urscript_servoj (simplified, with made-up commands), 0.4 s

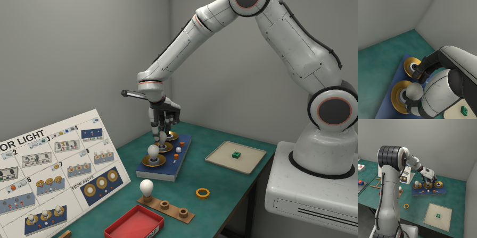R joints 0 35 100 -65 60 102, 654 -131 111, 1 1 -100, 11 -99 0, 54, tips 21 27 177, 34 103 178, 8 103 178, -14 58 87, -31 57 79. Torso joints 576. Base. Camera 151 775 594, 39 -84 -37, -91 -41 -1
servoj([0.0039, 0.6097, 1.7431, -1.1421, 1.0540, 1.7732])
rq_move(153)
set_thumb([0.021, 0.027, 0.177])
set_index([0.034, 0.103, 0.178])
set_middle([0.008, 0.103, 0.178])
set_ring([-0.014, 0.058, 0.087])
set_little([-0.031, 0.057, 0.079])
set_torso([0.576])
set_base([0.000, 0.000, 0.0000])

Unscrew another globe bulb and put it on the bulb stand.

servoj([0.0204, 0.8714, 1.2806, -1.0321, 1.7417, 1.8931])
rq_move(158)
set_thumb([0.021, 0.030, 0.177])
set_index([0.034, 0.104, 0.178])
set_ring([-0.014, 0.057, 0.094])
set_little([-0.030, 0.057, 0.082])
set_base([0.000, 0.000, 0.0001])
